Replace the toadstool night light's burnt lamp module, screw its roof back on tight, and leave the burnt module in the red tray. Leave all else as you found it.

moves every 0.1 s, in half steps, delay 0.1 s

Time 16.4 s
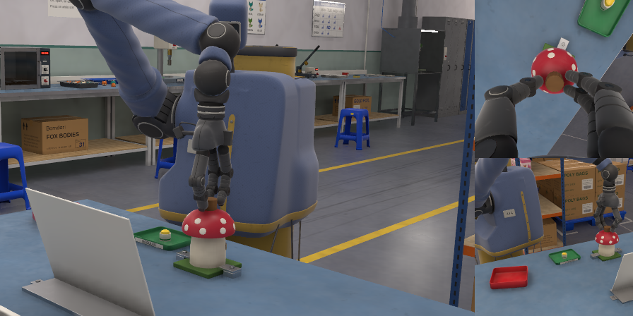C509 R486584619500600500548500588039t500469676i515530678m485530678e407468693

R501498503500600500500e484534479
R501498503502602501500
R503498504502602501500
R504500502500600500500t500501501m500499501e487532481
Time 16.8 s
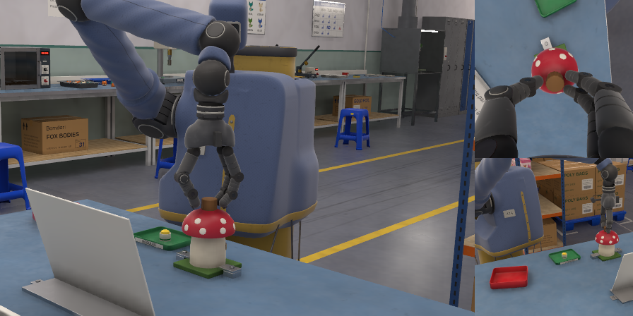C509 R486584619500600500595500532039t500469676i515530678m485530678e403475688

R501500503500586500500t500509500i500491500m500491500e498506495
R503498504500566500500t500505499i500497500m500497500e511480510
R505496503500540500500t500501500i500500501m500499500e514478511
R504498502500516500500t500504500i500496500m500495500
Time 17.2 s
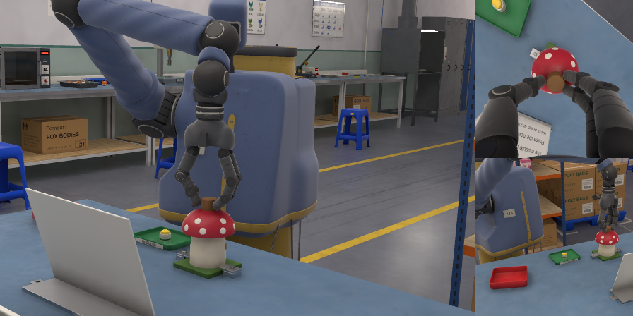C509 R486584620500600500597500475030t500473677i515526678m485526678e402476688

Rt500504500i500496500m500495500
Rt500499500i500495500m500495500
Rt500508498i500495499m500494498
R502498501500484500500t500519493i500487496m500486495
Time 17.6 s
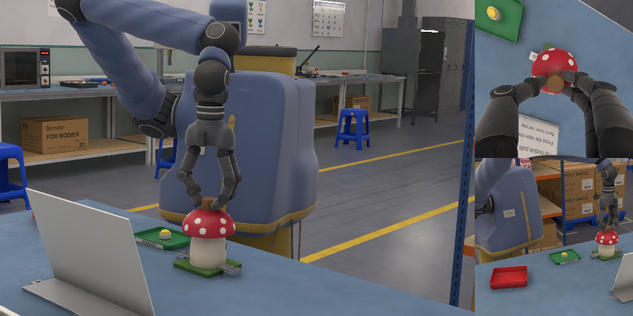C509 R486584620500600500593500463026t500475677i515523678m485524678e402475688

R502498501499460502500t500526489i500482493m500480492
R502498501499432502500t500519492i500487495m500485495e516478512
R503496499500410500500t500513495i500490496m500489496
R503496499500398500500t500514494m500488496e523468518
